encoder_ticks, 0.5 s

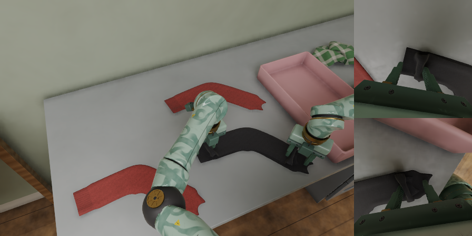R joints 102 42 -105 124 -128 92 -64, 414 -154 20, 0 0 -100, -86 -50 0, 50. L joints 83 21 -72 80 110 -119 94, 574 108 30, -1 0 -100, -2 -100 0, 52. Torso joints 225. Base. Camera 212 374 750, 56 -26 -78, -43 -90 -1
3204,2524,850,3459,591,3098,1319,50,2993,2286,1227,2959,3304,689,3122,52,225,0,0,2048

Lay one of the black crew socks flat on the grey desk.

3204,2523,850,3459,592,3098,1319,50,3066,2308,1216,2981,3403,638,3165,52,225,0,0,2048
